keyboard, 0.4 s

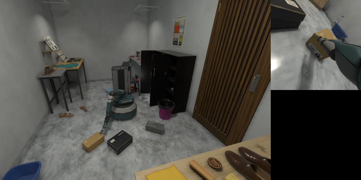R -471 1378 1509, -2 100 -4, -42 -4 -91, 32, tips 55 104 74, 27 144 96, 5 157 97. Base. Camera 1460, 0 41 91, 100 0 0

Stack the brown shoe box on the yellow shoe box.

> d6 f15 w8 k4 j2 x12 middle 0 0 1
